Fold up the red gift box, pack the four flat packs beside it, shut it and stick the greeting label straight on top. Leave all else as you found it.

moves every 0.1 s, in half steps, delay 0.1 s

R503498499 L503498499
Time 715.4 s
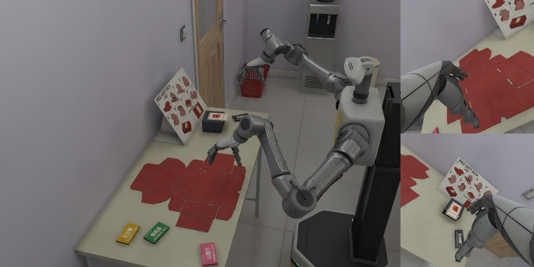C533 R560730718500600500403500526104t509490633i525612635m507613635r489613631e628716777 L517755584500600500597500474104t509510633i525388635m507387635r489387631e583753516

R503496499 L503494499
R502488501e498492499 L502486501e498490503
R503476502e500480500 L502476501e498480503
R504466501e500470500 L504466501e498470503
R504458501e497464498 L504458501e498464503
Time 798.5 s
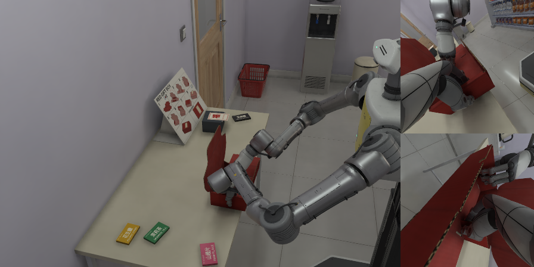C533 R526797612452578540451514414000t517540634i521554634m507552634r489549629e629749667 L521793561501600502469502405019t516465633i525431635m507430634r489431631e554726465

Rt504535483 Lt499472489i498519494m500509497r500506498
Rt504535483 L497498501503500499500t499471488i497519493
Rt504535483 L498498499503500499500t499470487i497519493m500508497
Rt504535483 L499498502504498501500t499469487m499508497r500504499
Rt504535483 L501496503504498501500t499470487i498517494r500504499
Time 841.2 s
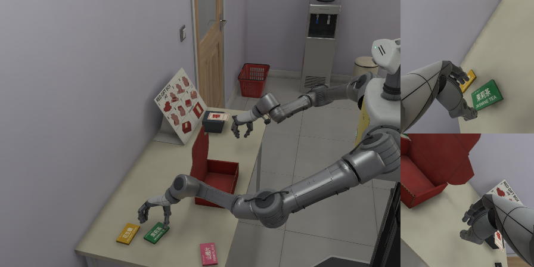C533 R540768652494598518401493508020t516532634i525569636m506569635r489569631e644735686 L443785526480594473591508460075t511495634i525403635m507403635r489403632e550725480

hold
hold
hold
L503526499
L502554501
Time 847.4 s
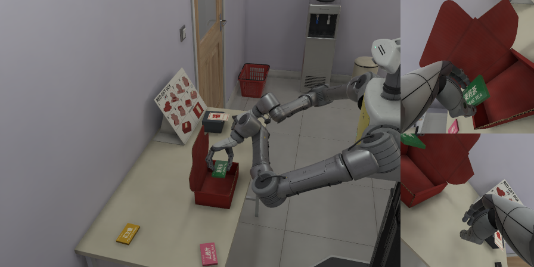C533 R541768652494598518401493508020t516532634i525569636m506569635r489569631e644735686 L511764586490594467599508491050t512488634i525421636m507421635r489427632e554732510

L501578524503498499500t500479497e523522530
L489578509t500479497e519522515
L487574501t500479497e516522508
L494566498502500501500t500479497e517520504
L499558494t500479497e515518503
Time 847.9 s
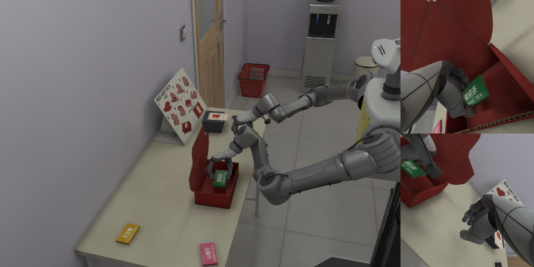C533 R541768652494598518401493508020t516532634i525569636m506569635r489569631e644735686 L510785592491594467600507494050t512488634i525421636m507421635r489427632e560738519

L499550494t500479497
L501540496t500479497
L502530497t500479497
L502518497t500479497
Lt500479497
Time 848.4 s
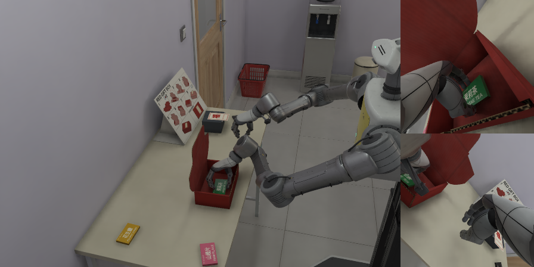C533 R541768652494598518401493508020t516532634i525569636m506569635r489569631e644735686 L510796592491594467599508494051t512488634i525421636m507421635r489427632e563742520

L501500496t500478497
Lt500478498
Lt500478498
Lt500489499i499507498m500504499
Lt500500499i500499500m500500501
Lm500499500r500499500
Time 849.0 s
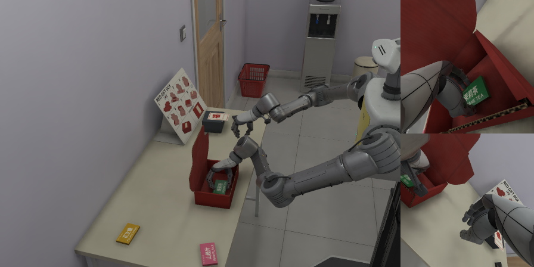C533 R541768652494598518401493508020t516532634i525569636m506569635r489569631e644735686 L510797592490594467599508493051t512488634i525421636m507421635r489427632e564742520

Lt500501500i500499500
Lm500498500r500498500
Li500499500m500498500r500498500
Lt499503500i500495500m500493500r500495500
Lt499506500i500489500m500486500r500489500
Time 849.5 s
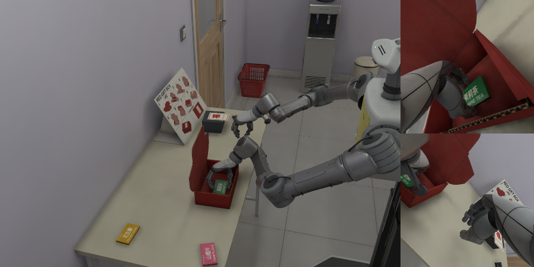C533 R541768652494598518401493508020t516532634i525569636m506569635r489569631e644735686 L510797591490594467599508493055t512491634i525419635m507420635r489425632e564742520

Lt499509500i500487500m500485500r500486500
Lt499508500i500490500r500485500
Lt500502500r500488499
Lt500498500
L501482498t501496500
